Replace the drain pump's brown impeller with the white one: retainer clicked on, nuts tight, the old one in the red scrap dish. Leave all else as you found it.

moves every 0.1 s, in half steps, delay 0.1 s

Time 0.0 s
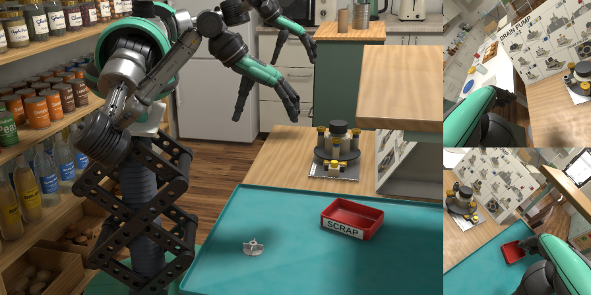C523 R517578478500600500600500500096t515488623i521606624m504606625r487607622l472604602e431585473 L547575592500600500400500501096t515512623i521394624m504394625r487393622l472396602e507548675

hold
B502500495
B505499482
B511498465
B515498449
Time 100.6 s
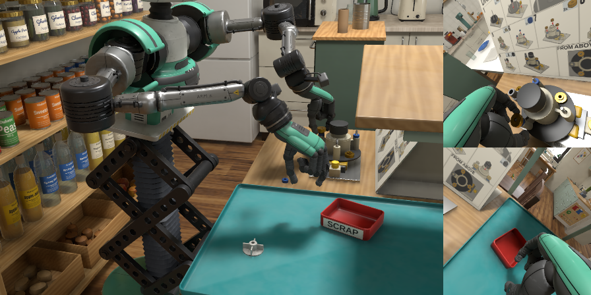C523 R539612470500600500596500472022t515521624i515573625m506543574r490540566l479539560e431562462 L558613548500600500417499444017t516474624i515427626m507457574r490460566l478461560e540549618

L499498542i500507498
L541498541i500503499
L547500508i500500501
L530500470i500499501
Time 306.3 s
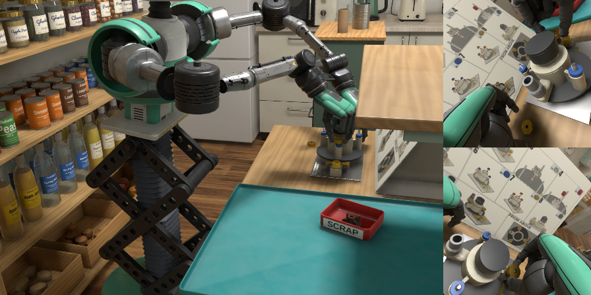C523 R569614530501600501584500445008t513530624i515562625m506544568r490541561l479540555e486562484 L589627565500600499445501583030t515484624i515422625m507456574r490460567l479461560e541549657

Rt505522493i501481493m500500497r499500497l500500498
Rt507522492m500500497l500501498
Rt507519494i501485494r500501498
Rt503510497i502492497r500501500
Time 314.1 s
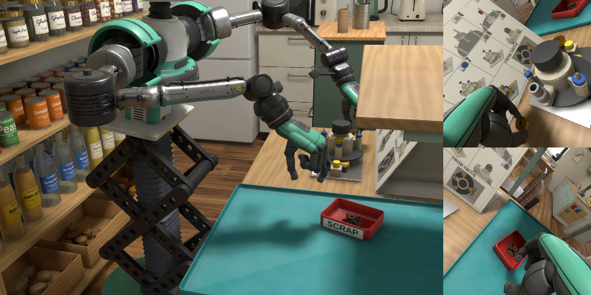C523 R539612471500600500596500472024t515519625i515575625m506543574r490540566l479539559e431560462 L589617564500600500443500582009t515471624i515437625m507456563r490459557l478459552e540544658

L493426445500494502500e501466460
L488456422500494502500r500498499l500499499
L488476406500494500500
L487496410500494500500
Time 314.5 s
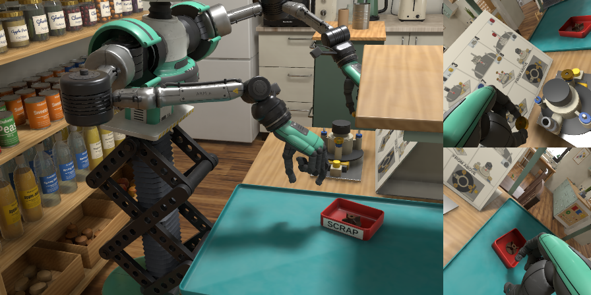C523 R538612471500600500596500472024t515519625i515575625m506543574r490540566l479539559e431559462 L587604552500600500439500579009t515470624i515437625m507455563r490458556l478458551e541539646

L490520438
L495534473e502508472
L499526496498498498500
L500508500
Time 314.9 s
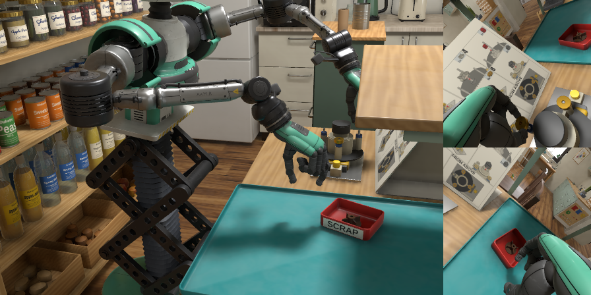C523 R538612471500600500596500472024t515519625i515575625m506543574r490540566l479539559e431560462 L585609541499600500437499578009t515470624i515437625m507455563r490457556l478458550e542540638

hold
hold
L502502502
L503506504
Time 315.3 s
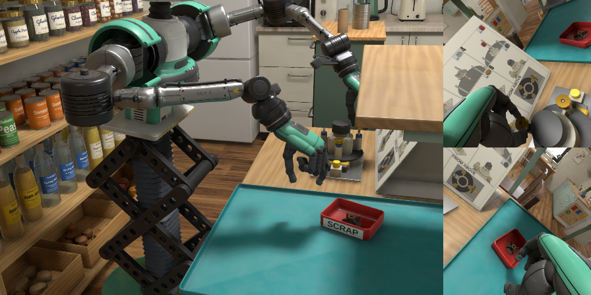C523 R538612471500600500596500472024t515519625i515575625m506543574r490540566l479539559e431559462 L585609541500600500437500578009t515470624i515437625m507455563r490457556l478458550e542540638

L501508504
L500506500
L500506500
L500506500
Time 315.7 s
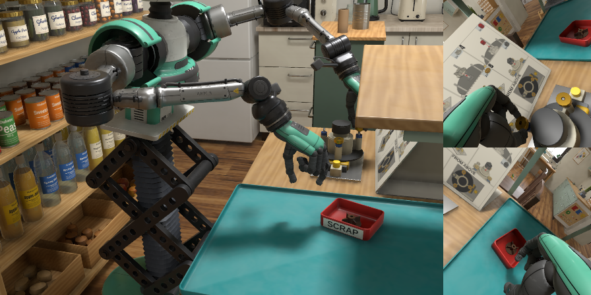C523 R538612471500600500596500472024t515519625i515575625m506543574r490540566l479539559e431559462 L586610541500600500437500578009t515471624i515437625m507455563r490457556l478458550e542541638

L500504500
hold
hold
L500506500
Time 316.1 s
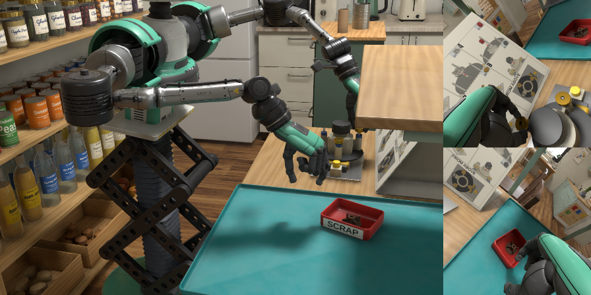C523 R538612471500600500596500472024t515519625i515575625m506543574r490540566l479539559e431559462 L586611541500600500437500578009t515471624i515437625m507455563r490457556l478458550e542541638

L500510500500506500500
L500508500500532500500
L500506500502560500500
L502506500502578500500e509586509
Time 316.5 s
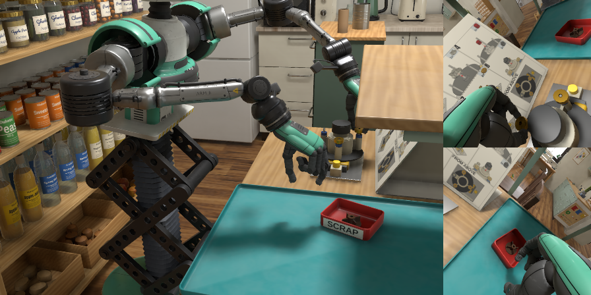C523 R538612471500600500596500472024t515519625i515575625m506543574r490540566l479539559e431559462 L586612541500600500449500586009t515471624i515437625m507455563r490457556l478458550e543546639

L502506502502586500500e505604489
L501508504500590500500
L501510504500588502500
L501508504502584502500
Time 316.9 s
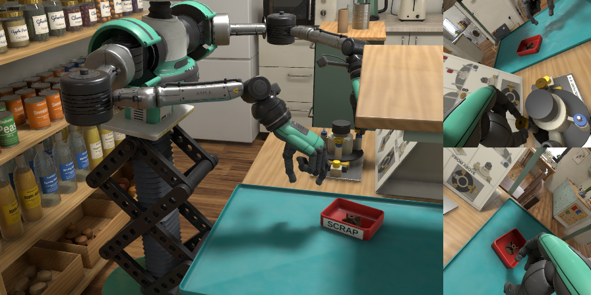C523 R538612471500600500596500472024t515519625i515575625m506543574r490540566l479539559e431559462 L586612541501600500507500600009t516470624i515437625m507455563r490457556l478458550e543562632

L500508504502574500500
L500508504502544500500
L500508504
hold
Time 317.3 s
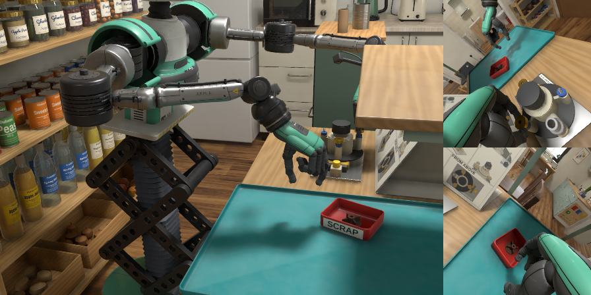C523 R538612471500600500596500472024t515519625i515575625m506543574r490540566l479539559e431559462 L586612541500600500546500589009t516469623i515436625m507455563r490457556l478458550e541563619

L500508504500502500500
hold
hold
L501506504502498500500t500493499i501509498
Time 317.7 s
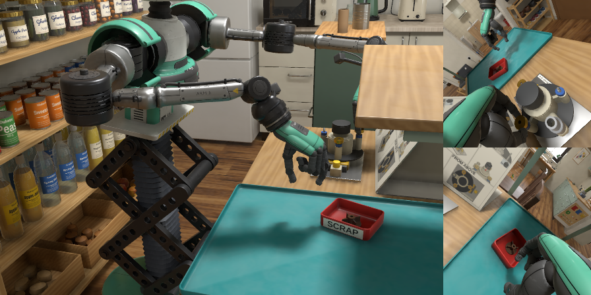C523 R538612471500600500596500472024t515519625i515575625m506543574r490540566l479539559e431559462 L586612541500600499547500588009t516469623i515436625m507455563r490457556l478458550e541563619

L501506504502496500500t500498500i500502500
Lt500501500i500499500
L501506504500494500500t500502500i500499500
R500498500 L502502502500468500500i500499500
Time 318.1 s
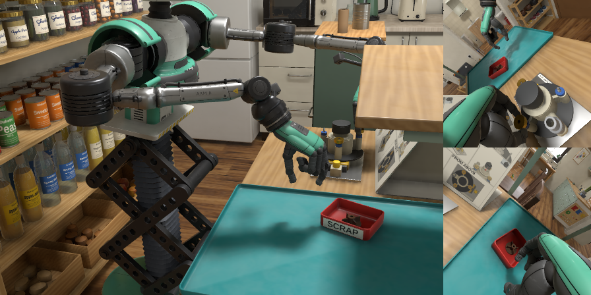C523 R538612471500600500596500472024t515519625i515575625m506543574r490540566l479539559e431559462 L586612541500600500544500590011t515471624i515433625m507455563r490457556l478458550e541563620

L502498502500440500500
L500496502498424500500e515486591
L502496498498426500500i500501499
L522496483498452500500
